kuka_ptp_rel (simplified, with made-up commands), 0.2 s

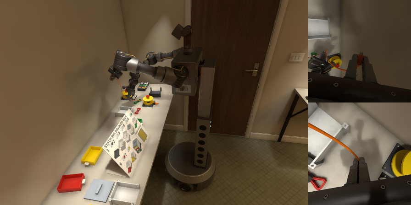R joints 83 4 -120 62 -43 -10 98, 679 -65 97, 39 12 -91, 76 -60 24, 1. L joints 116 23 -111 96 -57 -12 -110, 682 134 421, 63 -15 -76, 77 -1 64, 13. Torso joints 848. Base. Camera -185 1339 1068, 32 -78 -54, -94 -33 -8

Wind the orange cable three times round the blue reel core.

R: PTP_REL {A1 1.58, A2 4.33, A3 -3.13, A4 2.73, A5 1.72, A6 0.70, A7 -0.97}
R: GRIP(0.0)
L: PTP_REL {A1 -1.76, A2 -3.17, A3 0.01, A4 -1.29, A5 -0.16, A6 -0.95, A7 2.42}
L: GRIP(0.1)
